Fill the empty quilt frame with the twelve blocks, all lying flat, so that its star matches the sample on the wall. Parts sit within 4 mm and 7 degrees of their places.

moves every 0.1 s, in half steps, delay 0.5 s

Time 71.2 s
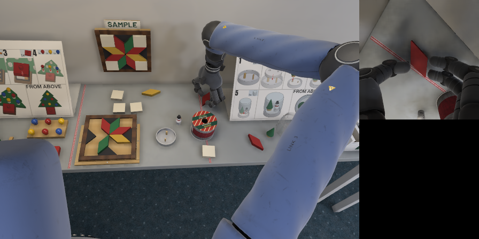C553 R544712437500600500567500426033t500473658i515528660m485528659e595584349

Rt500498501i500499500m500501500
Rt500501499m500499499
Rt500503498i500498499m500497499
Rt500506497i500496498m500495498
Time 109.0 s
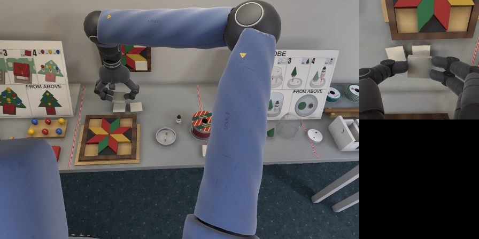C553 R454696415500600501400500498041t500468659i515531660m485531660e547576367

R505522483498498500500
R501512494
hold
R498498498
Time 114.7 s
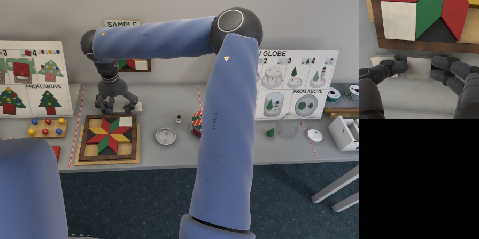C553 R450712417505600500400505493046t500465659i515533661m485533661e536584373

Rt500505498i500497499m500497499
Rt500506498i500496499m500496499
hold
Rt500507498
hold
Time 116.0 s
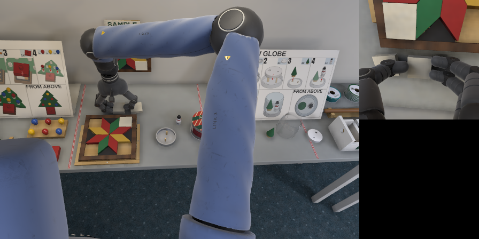C553 R450708416505600500400505493041t500468659i515532660m485532660e537582372

R464484397e491490496
R463494393e486496501
R463502395e480502504
R464506401e477506507
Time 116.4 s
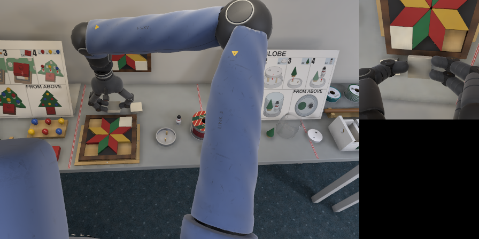C553 R445698402505600501400505492041t500469659i515532660m485532660e538575368

R468512408e475510507
R473518424
R479522443
R487524464
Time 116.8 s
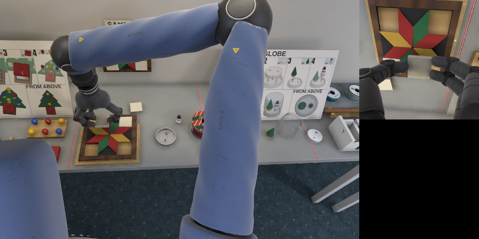C553 R439696383505600502400505492041t500469659i515532660m485532660e535572367

R492522481
R496514491
hold
hold
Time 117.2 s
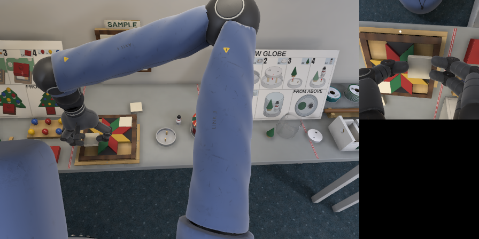C553 R433700367505600501400505492041t500469659i515532660m485532660e529574369

hold
R498500498
R500504498500498500500
R500506498
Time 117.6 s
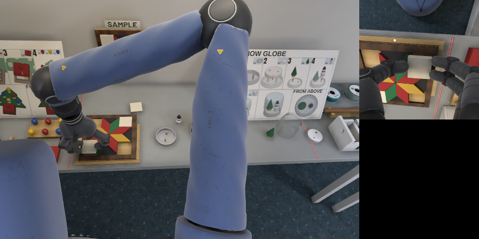C553 R432704364505600500400505492041t500469659i515532660m485532660e527577370

R500508498
R500508500
R500508500
R500506502
R500504502
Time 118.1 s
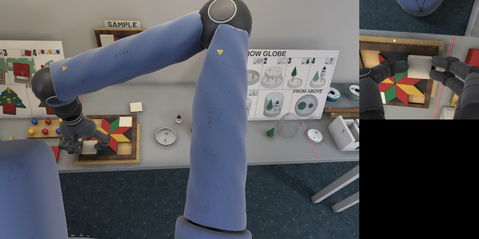C553 R432705364505600500401505491041t500469659i515532660m485532660e528577371

R500504502
R500506500
R498504498t500503498i500497499m500498499
Rt500499500i500499500m500499500
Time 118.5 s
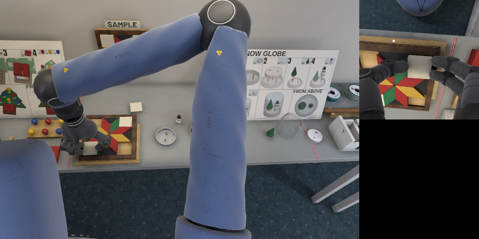C553 R433707365505600500401505491041t500469659i515532660m485532660e528579371

Rt500498500i500502500m500502500
Rt500497500i500503500m500503500
Rt500497500i500502500m500502500
hold
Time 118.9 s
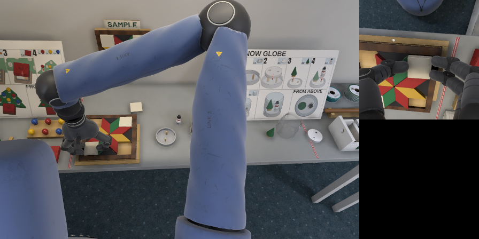C553 R433708365505600500400505491041t500468659i515532660m485532660e528580372

hold
hold
R502482498
R508466498t500497503i500503503m500503503e516476489
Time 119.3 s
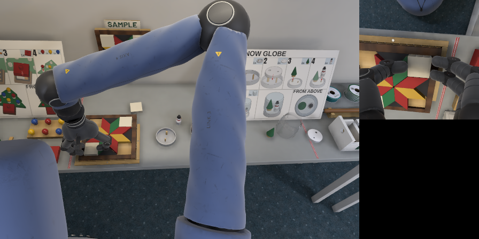C553 R433708365505600500400505491046t500465659i515534661m485534660e528580372

R527458501500502500500e539470482
R549458503500502502500t500498502i500502502m500502502e563476479
R574466504500502502500e590484478
R593474504500504502500e605488473
R605482504e614496469
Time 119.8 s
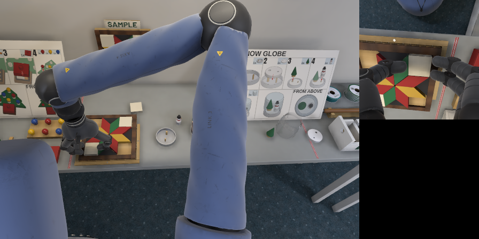C553 R434705365505600501400505491048t500464660i515534661m485534661e529577370

R609488505498504500500e615500465
R609494505498504500500e613504462
R609498505500504500500e612508458
R609498505500504500500e611510452
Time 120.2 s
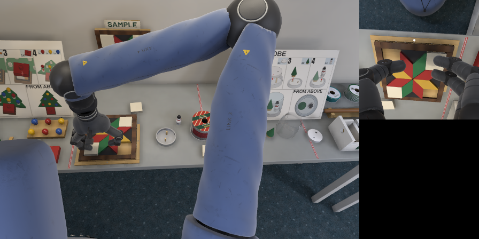C553 R452697366503600501400503494052t500462662i515536663m485536663e547572365

R609498505500504500500e608512446
R609496505500504500500e607514440
R609496505500504500500e603516435
R609498505500504500500e599518432
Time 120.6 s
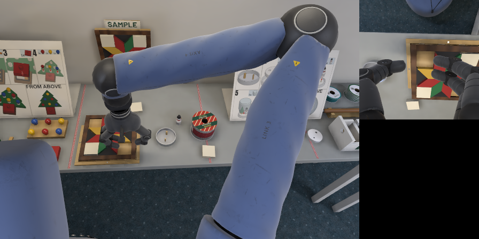C553 R473696367501600501400501496052t500462662i515536663m485536663e572573356

R609498505500504498500e592514429
R609498505500504498500e576488418
R607498506500504498500e571484415
R599498505500504498500e567502426
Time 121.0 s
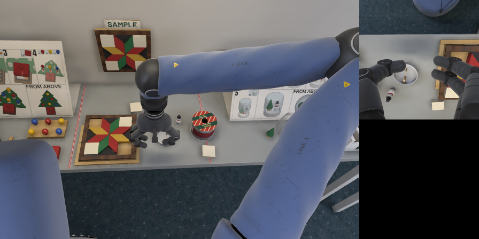C553 R500696368500600501400500499052t500462662i515536663m485536663e596575343

R593500504500504498500e565518434
R578504505500504498500e553522447
R562504504e539520460
R541506502502502498500
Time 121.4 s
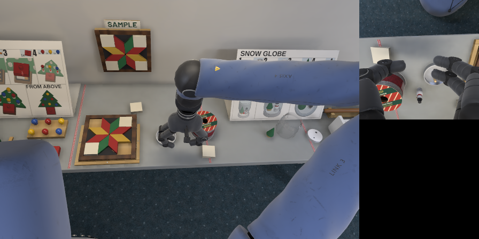C553 R521696369499600500400499502052t500462662i515536663m485536663e614575326

R527508501
hold
R502500500
hold
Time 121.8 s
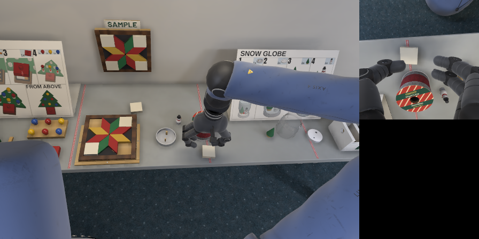C553 R539698370499600500400499504052t500462662i515536663m485536663e625579314

hold
hold
hold
R498510498
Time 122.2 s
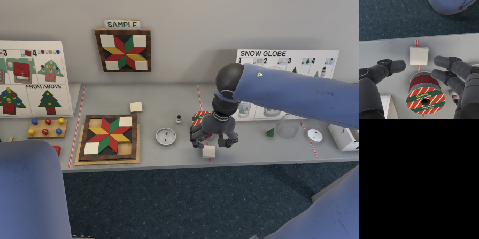C553 R543699370499600500400499505052t500462662i515536663m485536663e628580312

R498524498
R498536498
R498540498500498500500t500502497i500498497m500498497e503524514
R498538498t500503498i500499500m500499500e502520512
R498530498t500501498i500499498m500499498
R498520498t500501499i500499500m500499500
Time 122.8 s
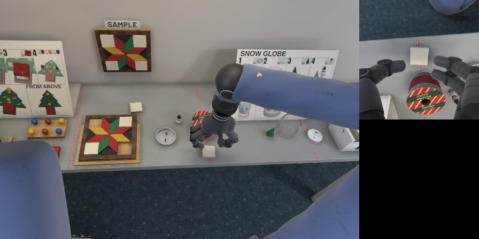C553 R543701370500600501400500505052t500462662i515536663m485536663e628582313

R498512498t500503499i500497499m500497499
Rt500505498i500496499m500496499
Rt500499500i500501499m500501499
Rt500506500i500499499m500498499
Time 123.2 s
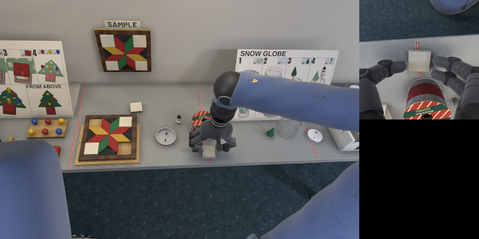C553 R543710370500600500400500504048t500465660i515535662m485535662e628586316

Ri500494500m500494500
Ri500495500m500495500
Rt500500499i500499499m500499499
Rt500503498i500498498m500498498
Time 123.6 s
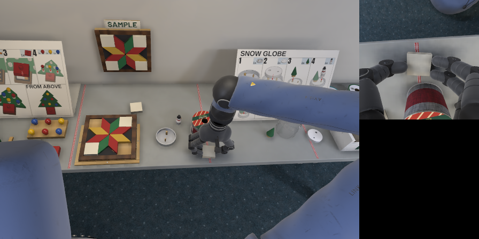C553 R543712370500600500400500504042t500468658i515532661m485532661e628587317

Rt500505497i500497498m500496498
Rt500506497i500496498
hold
Rm500495498
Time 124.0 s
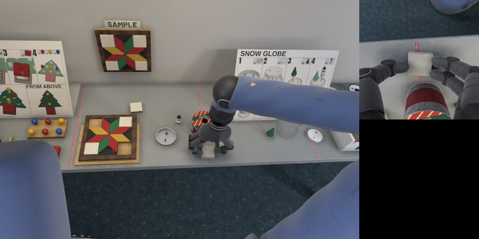C553 R543712370500600500400500504040t500469660i515532661m485532661e628587316

hold
Rt500506498
R498496498
R498482498
R494466499
R479452498
R459444498500498500500
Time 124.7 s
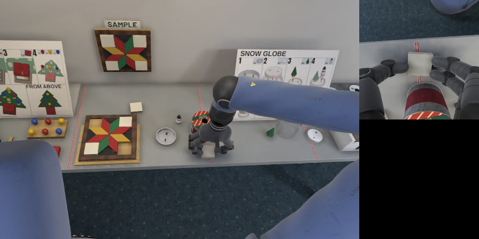C553 R543712370500600500400500504041t500469659i515532660m485532660e628587316

R435448499e460460526
R414458497500496498500e444458546
R397470496500494498500e436464557
R391482495498494500500e431478564
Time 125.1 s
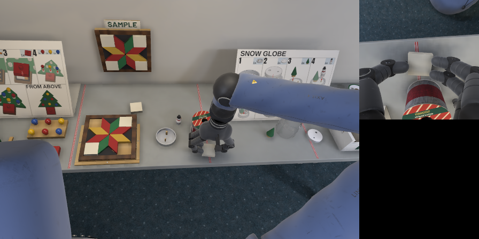C553 R540705370499600501400499504041t500469659i515532660m485532660e627584315

R389490495e428484567
R389496495500496502500e423488566
R389498495500494502500e421492564
R389498495500494502500e417496563
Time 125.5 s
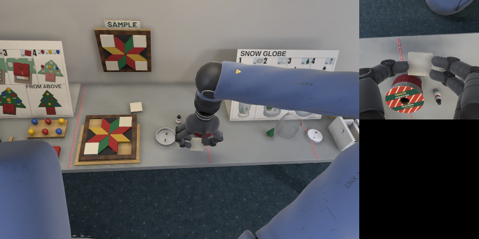C553 R524697370501600501400501501041t500469659i515532660m485532660e615575325

R387500494500496502500e414498560
R389504493500496502500e411500556
R397506496500494502500e416504551
R407510496e423510546
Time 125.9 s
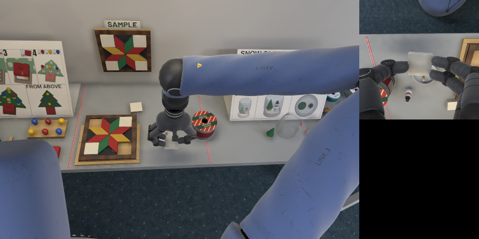C553 R501696369501600500400501498041t500469659i515532660m485532660e596570340

R422516497500496502500e436516539
R440520497e449518532
R463520497
R479520498
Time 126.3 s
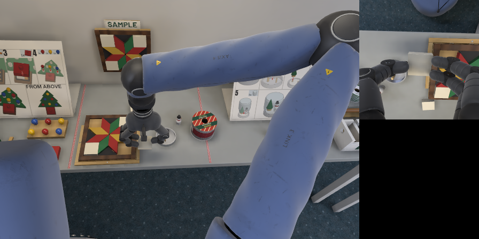C553 R477697369501600500400501494041t500469659i515532660m485532660e575569353

R489512498
hold
hold
hold
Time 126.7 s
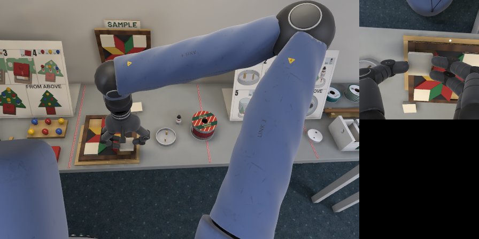C553 R464702368500600500400500492041t500469659i515532660m485532660e562571360

R498502498500498500500
R498506498
R498508500
R500508500
R498508498
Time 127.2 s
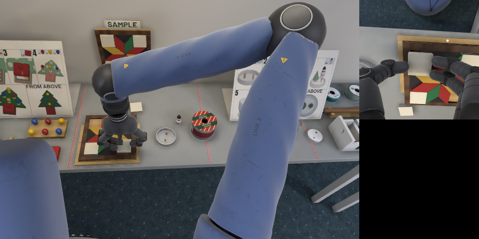C553 R463703368500600501400500492041t500469659i515532660m485532660e561573361

R496506501
R494504501
R494504501
R496504501
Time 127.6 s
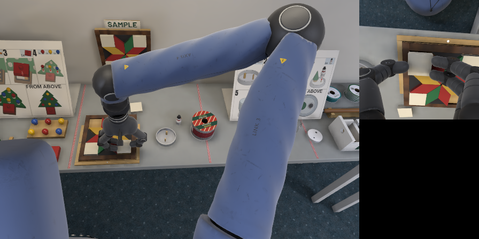C553 R463705369500600500400500491041t500469659i515532660m485532660e561574362

R498504498
R498502498t500503498i500498499m500498499
R498500498t500500499i500499500m500499500
Rt500498500i500502500m500502500
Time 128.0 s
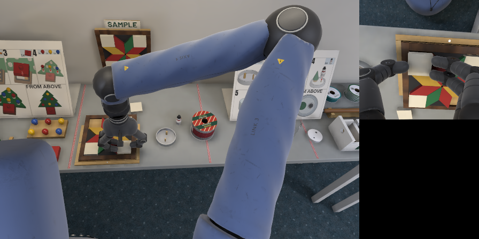C553 R463707369500600500400500491041t500469659i515532660m485532660e560576363

hold
Rt500497500
hold
hold
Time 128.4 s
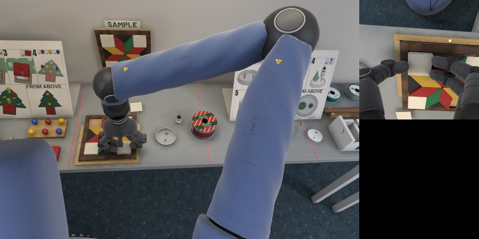C553 R463708369500600500400500491041t500469658i515532660m485532660e560576363

Rt500499500
hold
hold
R498484500
R499468504t500497503i500503503m500503503
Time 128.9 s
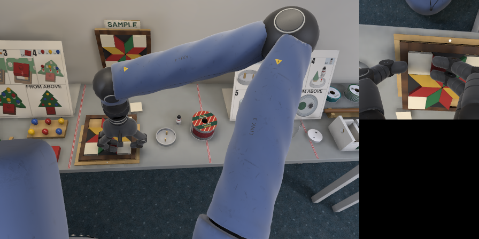C553 R463708369500600500400500491046t500465658i515534660m485534660e560576363

R500460520500498500500
R501460538i500502502m500502502e505476483
R504464560500496498500
R503472579500494498500
R504482593500494500500
R507490598500496500500e493504505
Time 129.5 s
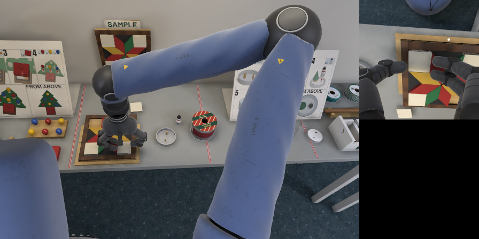C553 R463704370500600501400500491050t500464660i515536662m485536662e562573361

R507494600502496500500e485504507
R507496598502494500500e480508512
R506500591502494500500e478510514
R506502582504494499500e478512514
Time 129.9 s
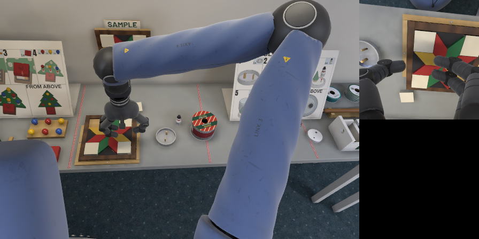C553 R464697385500600500401500487052t500462661i515537663m485537663e561571360

R505506568504496499500e480514512
R502506553502498500500e482514512
R501508536502498500500e486512511
R500510522
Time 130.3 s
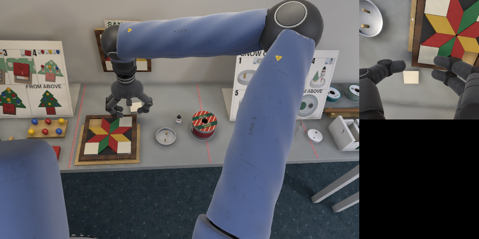C553 R466696409500600499401499483052t500462661i515537663m485537663e557572362

R498506511
hold
hold
hold
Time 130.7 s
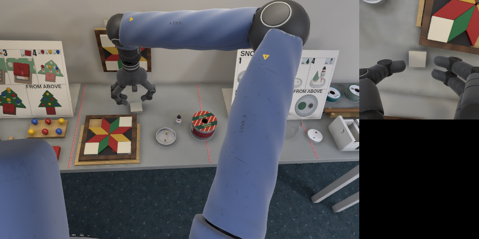C553 R468698420500600499402499481052t500462661i515537663m485537663e553574364

hold
R498510498
R498524498
R498536498
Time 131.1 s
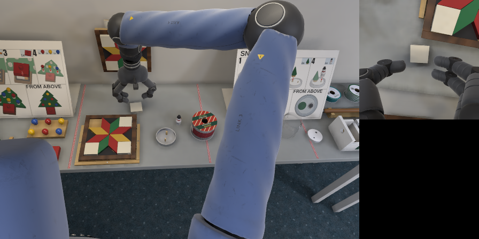C553 R468699423500600500402500480052t500462661i515537663m485537663e553575365

R498540498t500502497i500498497m500498497
R497538496t500503498i500498500m500498500
R500530498t500501498i500499500m500499500
R500520498t500502499i500499500m500499500
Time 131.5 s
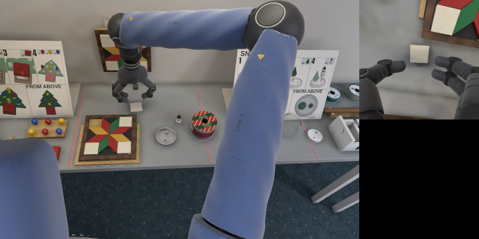C553 R468701422500600500402500480052t500462661i515537663m485537663e553576366

R498514498t500503499i500497499m500497499
Rt500505499i500496499m500496499
Rt500498500i500500498m500500498
Rt500505501i500498499m500499499
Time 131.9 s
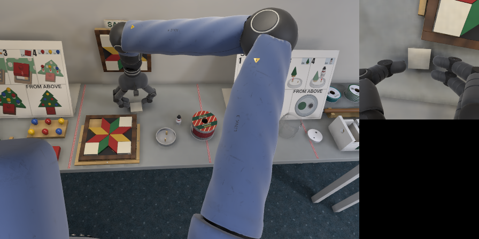C553 R468709422500600500402500480048t500465659i515535662m485535662e553582368

Rt500501500i500494499m500503500
Rt500501500i500495500
Rt500501499i500499499m500498499
Rt500505499i500499499m500495499
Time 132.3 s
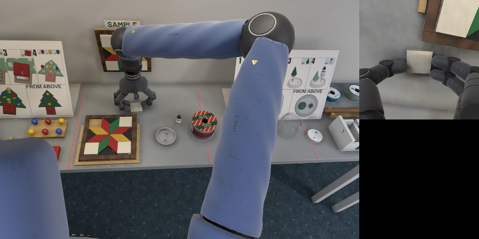C553 R468712423500600500402500480042t500468658i515533661m485533661e553583369

Rt500507497i500498498m500494498
Ri500496499m500495499
Ri500495498
Rt500506498
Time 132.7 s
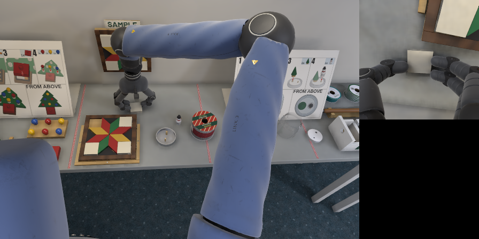C553 R468712422500600500402500480043t500467659i515530661m485535661e553583369

hold
hold
R498484498e495490497
R497470496
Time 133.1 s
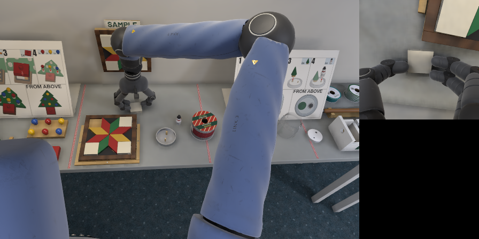C553 R468712423500600500402500480041t500469659i515532660m485532660e553583369

R488454492
R479448486
R463448477500504500500
R444454464500506500500e469476496
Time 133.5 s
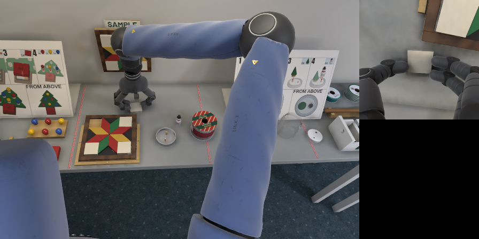C553 R468712422500600500402500480041t500469659i515532660m485532660e553582369

R430468455500506498500
R419480449500506498500
R416494447498508500500
R418500447498508500500
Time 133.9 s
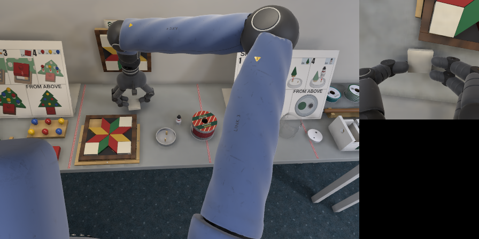C553 R465702421500600501402500481041t500469659i515532660m485532660e551576366

R425506449500506500500e447508512
R434510456500504500500e453510511
R446516466500504500500e463516511
R460522475e472520512
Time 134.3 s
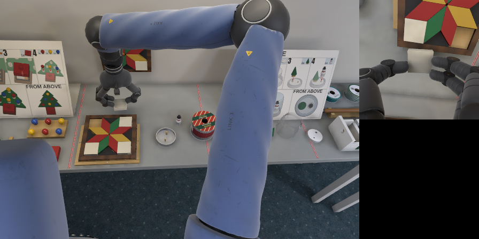C553 R447696410500600500401500487041t500469659i515532660m485532660e541574367

R477524484500502502500e484520511
R486520491
R495512495
hold
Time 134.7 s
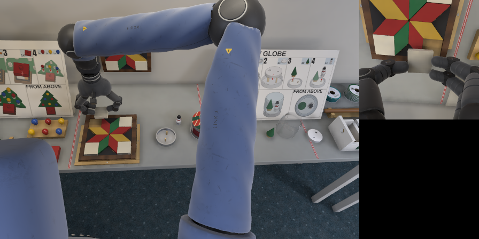C553 R434698401500600500400501490041t500469659i515532660m485532660e530576370

hold
hold
hold
hold
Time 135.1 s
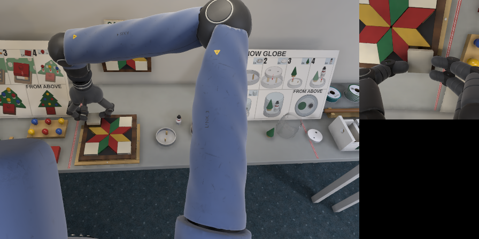C553 R430703398500600501400500492041t500469659i515532660m485532660e528579371

R498502500
R498506500
R500508498
R500508498
R500508498
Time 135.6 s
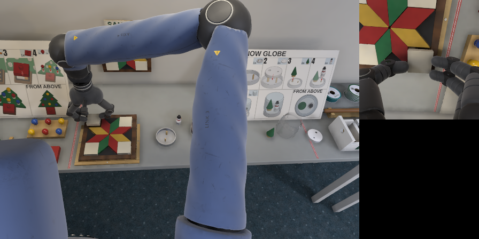C553 R430704398500600501400500492041t500469659i515532660m485532660e528579371

R501506496
R501504496
R501502496
R499504496
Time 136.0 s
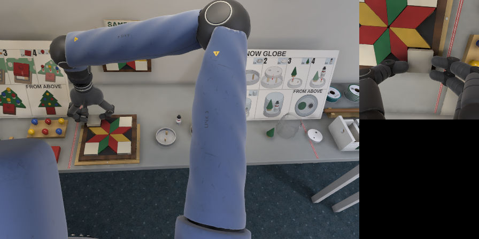C553 R430706399500600501400500492041t500469659i515532660m485532660e528580372

R500504498t500504498i500497499m500496498
Rt500502500i500499500m500499500
Rt500499500i500501500m500501500
Rt500498500i500502500m500502500
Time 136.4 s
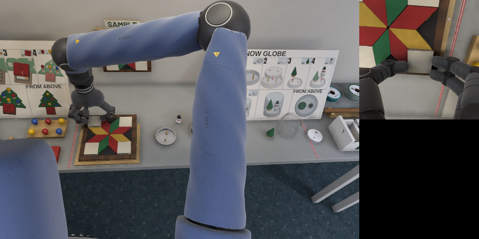C553 R430707398500600501400500492041t500469659i515532660m485532660e528581372

R498498498t500497500i500503500m500503500
Rt500497500i500501500m500501500
hold
hold
